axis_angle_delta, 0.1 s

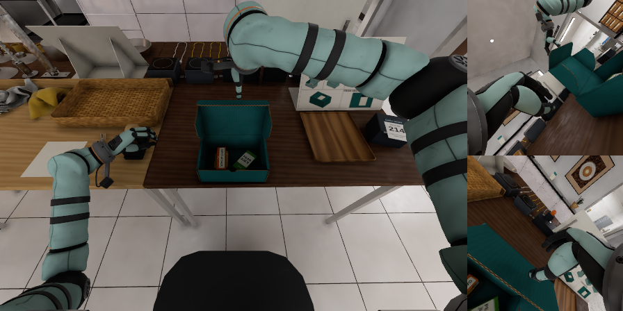R 572 -13 1065, 10 0 -99, 99 0 10, 50, tips 13 8 105, 18 70 105, 3 70 105. L 487 255 932, 49 -59 -64, -41 49 -77, 7, tips 13 -29 105, 18 -49 105, 3 -49 105. Base. Head 0 47. Camera 140 1 1350, 57 0 -82, 0 -100 0

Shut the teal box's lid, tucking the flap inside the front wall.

right position: -0.4 0.0 -0.5; rotation: -0.04 1.00 0.00 0.8; thumb: 0.0 0.0 0.0; index: 0.0 0.0 0.0; middle: 0.0 0.0 0.0
left position: 0.0 0.1 -0.1; gripper: 0.7; thumb: 0.0 0.0 0.0; index: 0.0 0.0 0.0; middle: 0.0 0.1 0.0
base: 0.0 0.0 0.0
